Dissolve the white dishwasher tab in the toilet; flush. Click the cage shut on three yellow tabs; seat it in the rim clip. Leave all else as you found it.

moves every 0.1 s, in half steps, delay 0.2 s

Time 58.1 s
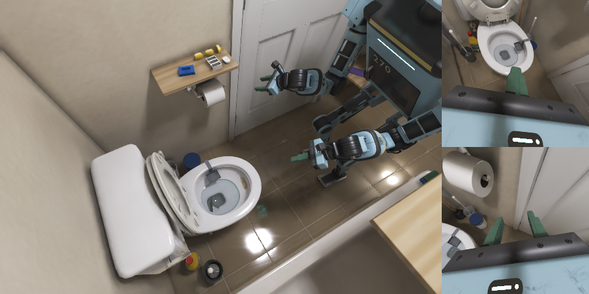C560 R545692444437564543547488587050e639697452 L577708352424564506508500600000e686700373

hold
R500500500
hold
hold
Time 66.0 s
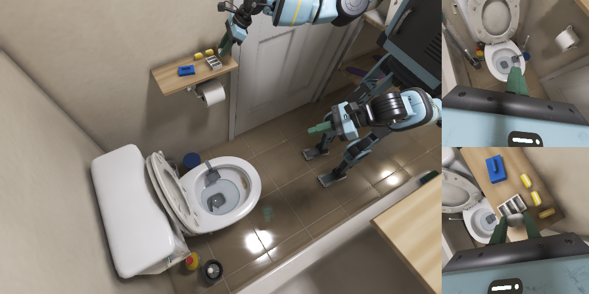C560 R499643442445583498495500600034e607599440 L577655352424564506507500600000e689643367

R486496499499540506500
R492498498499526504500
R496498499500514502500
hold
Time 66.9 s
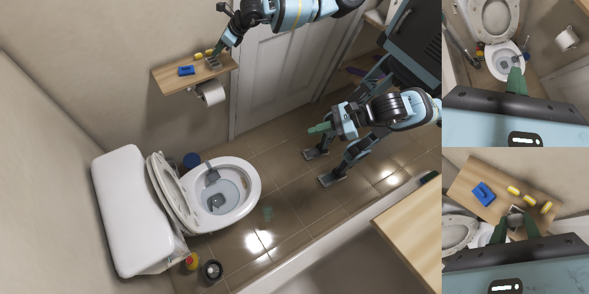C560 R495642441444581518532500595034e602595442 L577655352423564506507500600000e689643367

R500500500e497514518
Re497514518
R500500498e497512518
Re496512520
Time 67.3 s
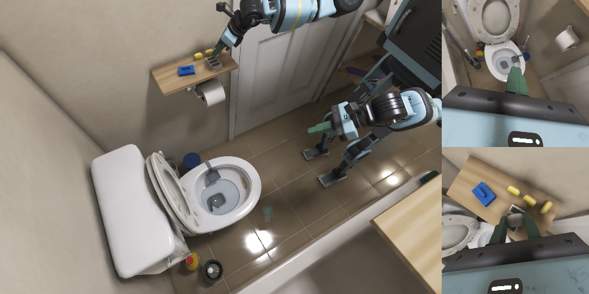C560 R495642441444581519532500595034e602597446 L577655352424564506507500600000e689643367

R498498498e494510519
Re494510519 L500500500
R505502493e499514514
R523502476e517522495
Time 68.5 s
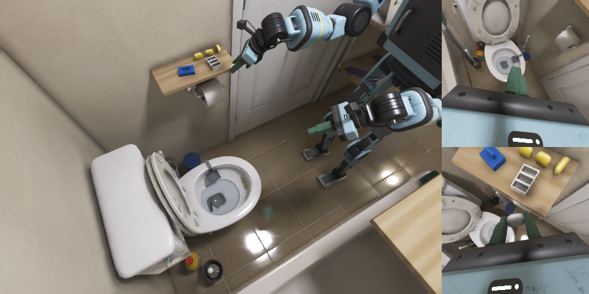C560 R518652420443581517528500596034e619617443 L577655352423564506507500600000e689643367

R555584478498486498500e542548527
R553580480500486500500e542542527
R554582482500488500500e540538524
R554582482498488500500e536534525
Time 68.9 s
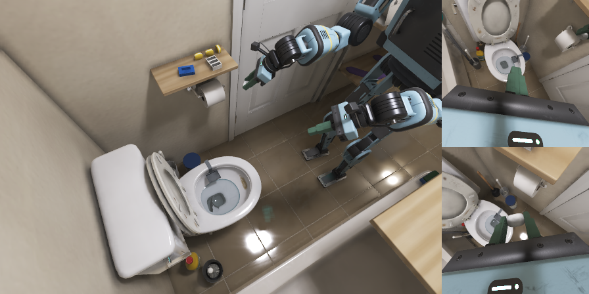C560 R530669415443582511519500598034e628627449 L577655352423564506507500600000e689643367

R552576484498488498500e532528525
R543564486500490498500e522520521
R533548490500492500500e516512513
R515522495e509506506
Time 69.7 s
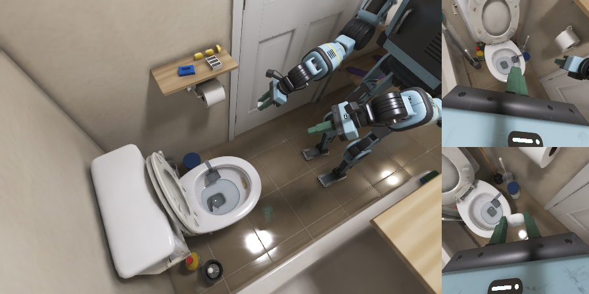C560 R543689411443582505509501600034e636634455 L577655352424564506507500600000e689643367

hold
Le503502482
Le505502473
hold
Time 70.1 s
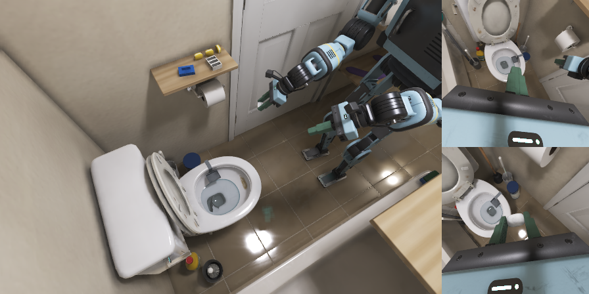C560 R543689411443582505509500600034e636634455 L577655352423564506507500600000e690643366

hold
hold
hold
Re494500509
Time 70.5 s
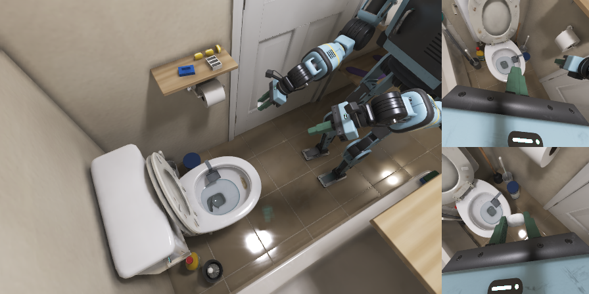C560 R543689411443582505509500600034e636634455 L577655352423564506507500600000e690643364

Re486500518
Re484500521
hold
hold
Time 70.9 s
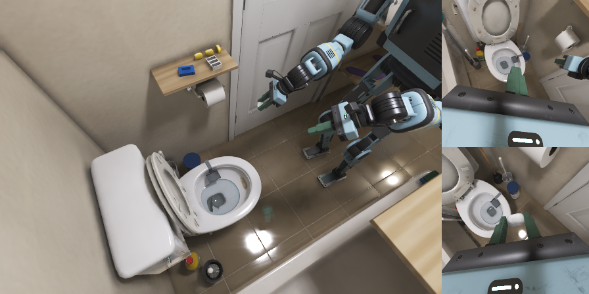C560 R543689411443582505509500600034e633634457 L577655352423564506507500600000e690643364

hold
B501500501
B509498507
B521495518
B534492529
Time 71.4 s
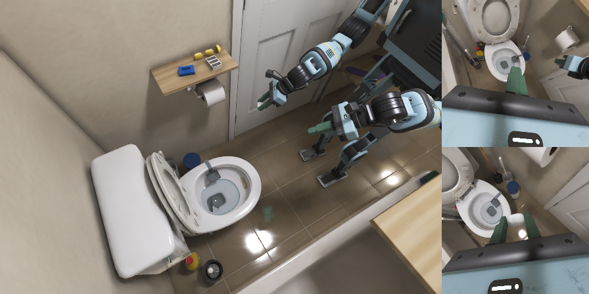C560 R543689411443582505509500600034e631634457 L577655352423564505507500600000e689643363

B545490538
B554489545
B560488550
B561488552
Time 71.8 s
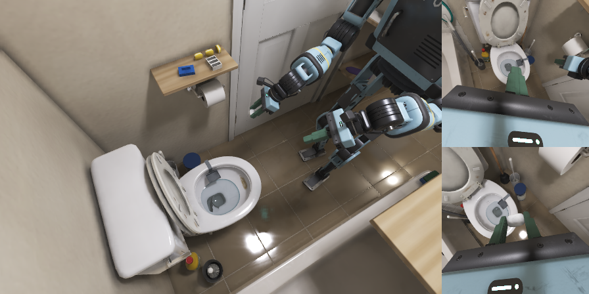C560 R529689394443582499499501600034e610634447 L568654339423564498497500600000e678643360

R501500498 B560488552
B555489547
B548490541
B539492534
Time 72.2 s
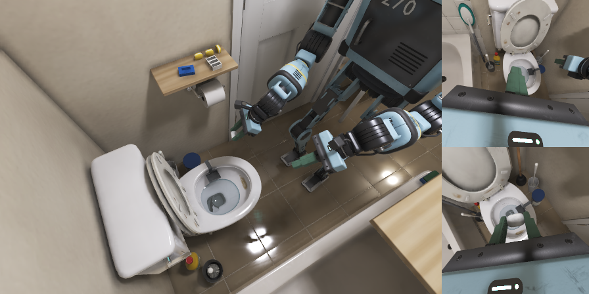C560 R509689364444582491484500599034e581634430 L556655315425564486482500598000e662643354

B528494524
B515497513
hold
hold
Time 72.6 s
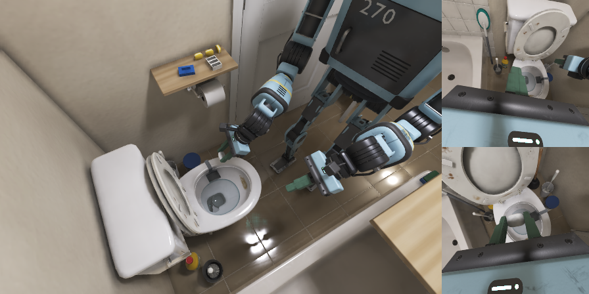C560 R499689344445582486475500597034e568634419 L551655300426564479473500596000e654643350

hold
hold
hold
hold
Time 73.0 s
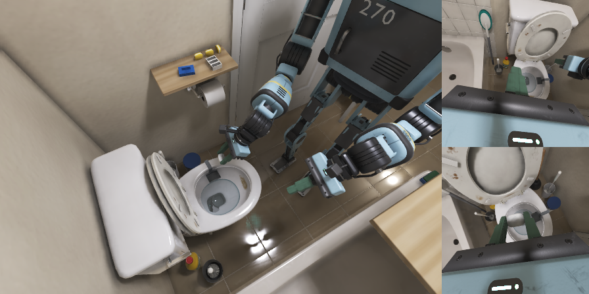C560 R500689345445582485475500597034e569634419 L552655301426564479473500596000e655643350

hold
hold
hold
hold
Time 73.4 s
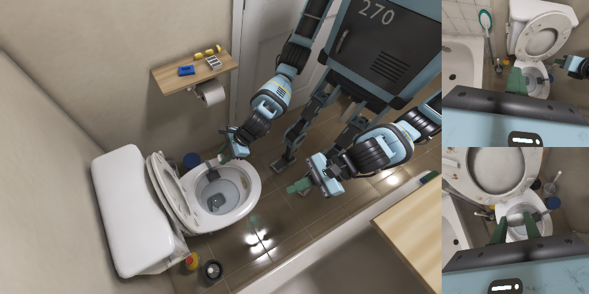C560 R500689344445582485475500597034e569634419 L552655301426564479473500596000e654643350

R502506501 L502506501
R503516502501500498500e509514496 L502516501501500498500e492510516
R504526505e516528493 L502526504e486520524
R504534505e514540497 L502534504501500498500e488530521
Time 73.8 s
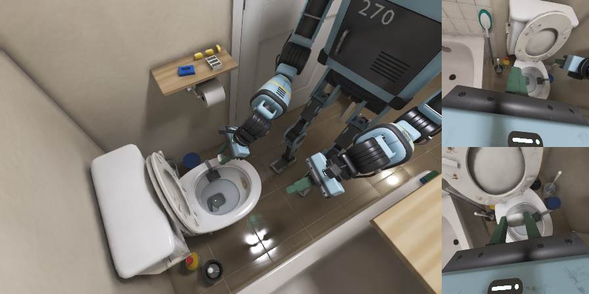C560 R500690344445582485475500597034e569635419 L552656301426564479473500596000e654644351

R499530502500500500500e507546500 L500530500500500500500e492534509
R502538501e503552499 L500536500e495544501
R500540500e502558501 L500542500e496548502
R498542499e500556500 L498544499e492548509
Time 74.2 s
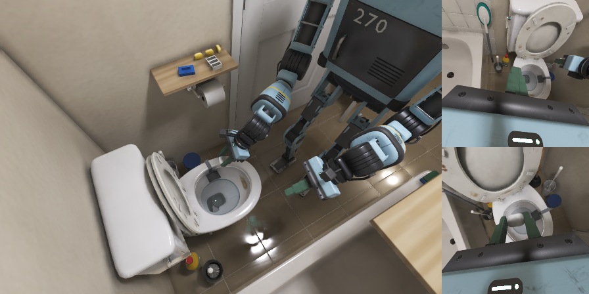C560 R501698346447584486475500597034e572645419 L553664301427566480473499596000e652652354

R498546499e501554498 L498546499e490546513
R498542499e501552498 L498542499e492546509
R498534499e501552498 L500536500e493546503
R498536499e500552500 L500536500e495546501
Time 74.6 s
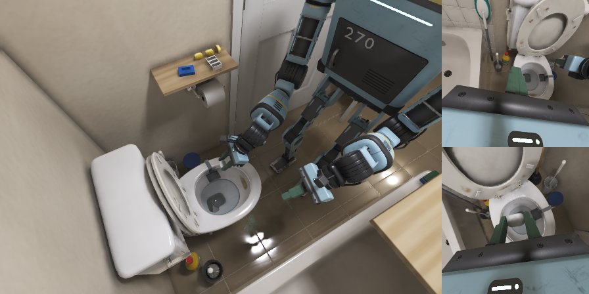C560 R501709346446583486475500597034e572657419 L553675301427566480473499596000e651662356

R498540499e498550499 L500538500e496546500
R498536499e500548500 L498536499e497546498
R498536499e501548498 L500538500e498544499
R499538497e501546498 L498538499e497544501
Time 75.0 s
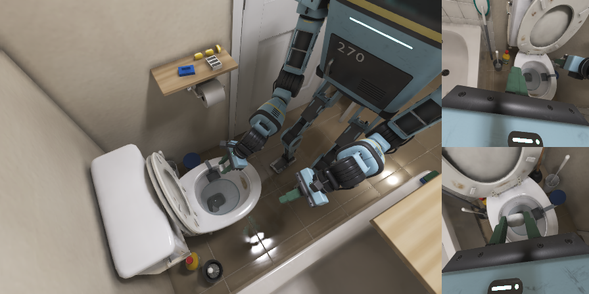C560 R501718346446583486475500597034e572668419 L553684301427565480473499596000e650672356

R499536497e500546500 L497536501e497544501
R498536499499500502500e500546500 L498538499e496542502
R499538502e502544501 L500538500499500502500e496540507
R500538500e500542500 L500536500e495540509
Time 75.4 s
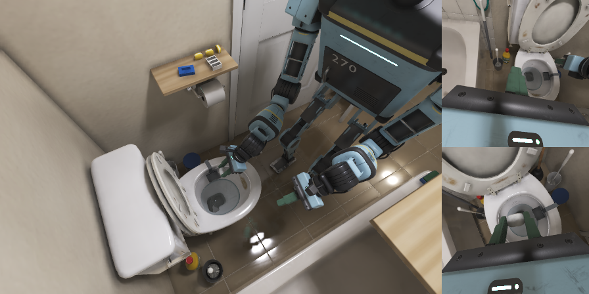C560 R501726345446583486474500597034e572678418 L552692301427565480473499596000e649682356

R498538499e498542499 L500540500e495538509
R498538499e498540499 L500540500e495538504
R500538500e500540500 L500538500e496538502
R500538500e501540498 L498536499e497538501
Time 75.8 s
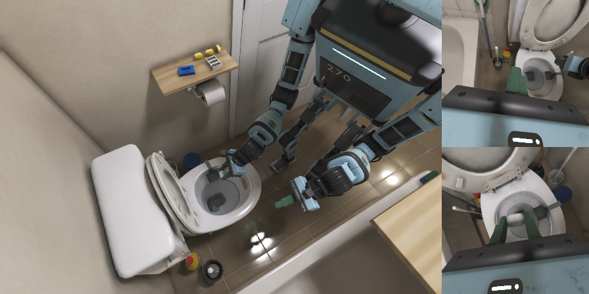C560 R501735345446583486475500597034e572687418 L552701301427565480473499596000e648690358

R500538500e501540498 L498538499e498538499
R498538499e498540499 L500538500e500538500
R498542499e498540499 L500542500e502538501
R500542500e500540500 L500542500e502538501
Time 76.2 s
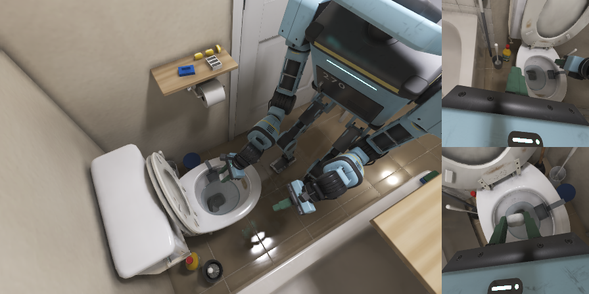C560 R501743345446583486474500597034e572696418 L552709301427565480473499596000e648698358

R500540500e500540500 L500540500e500538500
R500540500e500540500 L500542500e500538500
R500540500e500540500 L498542499e500538500
R500538500e500540500 L498538499e500538500
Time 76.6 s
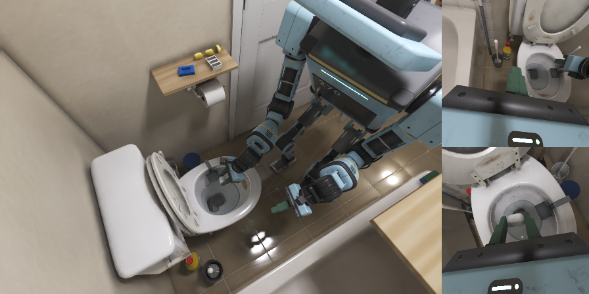C560 R500752345446583486474500597034e572705418 L552718301427565480473499596000e648707358

R498540499e500540500 L500538500e499538502
R500542500e500542500 L500542500e501540503
R501542498e500544500 L500542500e502542501
R499540497e500544500 L500540500e500542500
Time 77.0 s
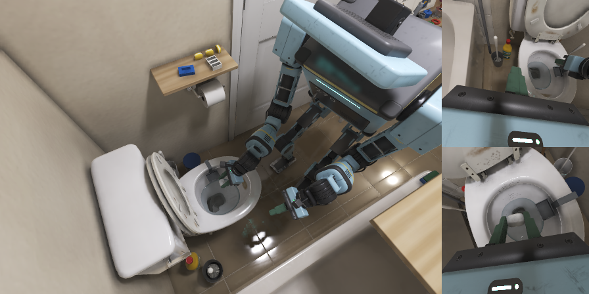C560 R500761345446583486474500597034e572713418 L552727301427565480473499596000e648715358

R498538499e500544500 L500540500e500542500
R500540500e500544500 L500542500e499542502
R500540500e500544500 L500540500e499542502
R500540500e500546500 L500538500e498542499
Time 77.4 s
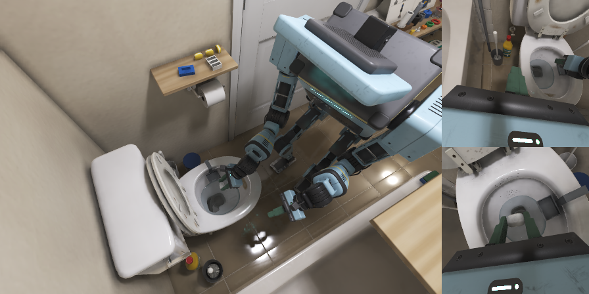C560 R500770345446583485474500597034e572723418 L552736301427565480473499596000e648724358

R500540500e500546500 L497540501e500544500
R500542500e502546501 L498542499e500544500
R500540500499500502500e500546500 L500540500e499544502
R498534499e500546500 L500534500499500502500e497544501
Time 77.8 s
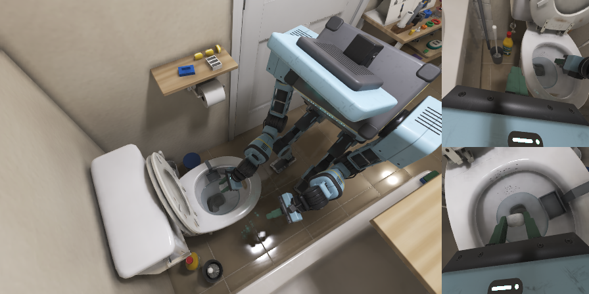C560 R500779345446583486474500597034e572733418 L552745301427565480473499596000e648734358

R499528502e501548498 L498528499e494544499
R498520499e499540497 L498522499e493538496
R500514500e499526497 L500514500e499526495
R498508499e498512499 L500508500e506514490
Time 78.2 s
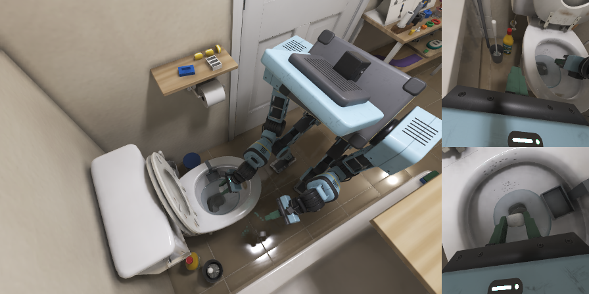C560 R500785345445582485474500597034e572743418 L552751301426564479473499596000e647743358

R500504500 L500504500e510506487
hold
hold
hold
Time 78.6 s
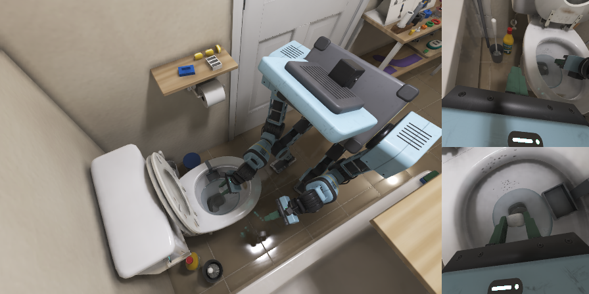C560 R500785344445582485474500597034e572744418 L552751300426564479472500596000e648745356

hold
R493526500500502500500
R484552500
R479570499
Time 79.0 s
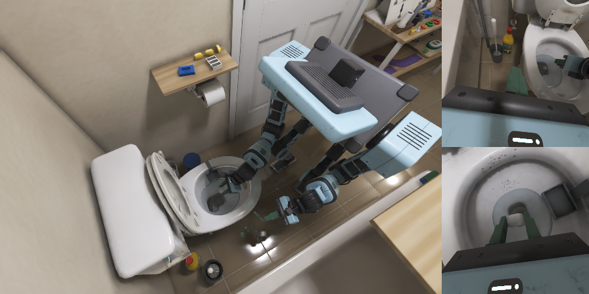C560 R499788344445582485475500597034e572744418 L552752300426564479473499596000e648745356

R478576498499500502500
R484572500e475498494
R491562499500500500500e475498494
R496552500
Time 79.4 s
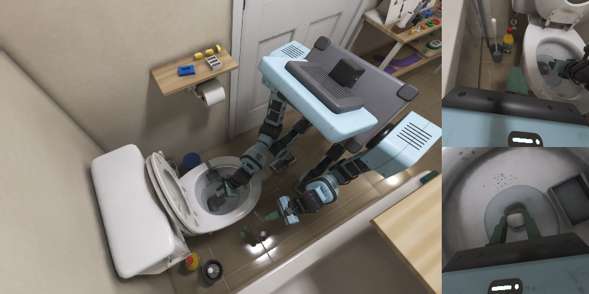C560 R495805344444582486476500597034e567744416 L552752300426564479473499596000e648745356

R497542501500500500523
R500522500
hold
hold
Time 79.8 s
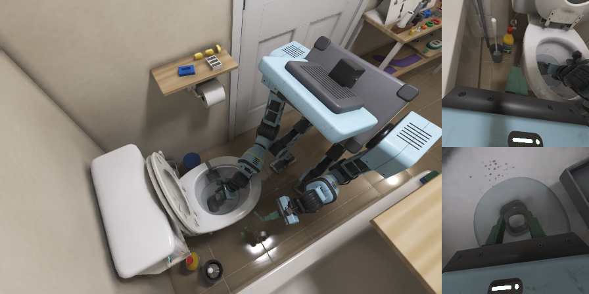C560 R494812344444582486476500597057e564744415 L552752300426564479473499596000e648745356

hold
hold
hold
hold
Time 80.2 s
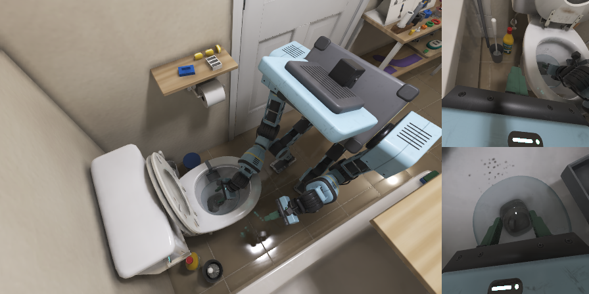C560 R494812344444582486476500597057e564744415 L552752300426564479473499596000e648745356

hold
hold
hold
hold
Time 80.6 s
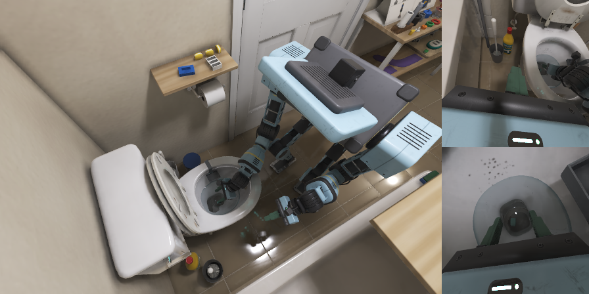C560 R494812344444582486476500597057e564744415 L552752300426564479473499596000e648745356

hold
hold
hold
hold
